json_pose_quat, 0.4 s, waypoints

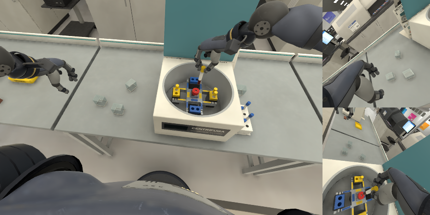R 534 -58 309, 0 -1 -100, 54 84 -1, 8, tips 16 36 123, 24 59 125, 7 60 125, -10 43 56, -22 42 51. L 380 420 279, 0 0 -100, -99 -15 0, 44, tips 15 -17 124, 24 -76 126, 7 -76 125, -10 -40 66, -21 -39 59. Base. Camera 117 15 666, 51 11 -85, 21 -98 0
{"right": {"position": [0.534, -0.058, 0.309], "rotation": [0.000, 0.284, 0.959, -0.005], "gripper": 0.008, "thumb": [0.016, 0.036, 0.123], "index": [0.024, 0.059, 0.125], "middle": [0.007, 0.060, 0.125], "ring": [-0.010, 0.043, 0.056], "little": [-0.022, 0.042, 0.051]}, "left": {"position": [0.380, 0.420, 0.279], "rotation": [0.003, -0.758, 0.652, 0.000], "gripper": 0.044, "thumb": [0.015, -0.017, 0.124], "index": [0.024, -0.076, 0.126], "middle": [0.007, -0.076, 0.125], "ring": [-0.010, -0.040, 0.066], "little": [-0.021, -0.039, 0.059]}, "base": [0.000, 0.000, 0.000]}

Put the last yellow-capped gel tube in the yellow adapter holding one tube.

{"right": {"position": [0.530, 0.002, 0.288], "rotation": [0.000, 0.068, 0.998, -0.003], "gripper": 0.000, "thumb": [0.016, 0.042, 0.121], "index": [0.023, 0.057, 0.124], "middle": [0.006, 0.055, 0.123], "little": [-0.021, 0.041, 0.051]}, "left": {"gripper": 0.043, "middle": [0.007, -0.075, 0.125]}}
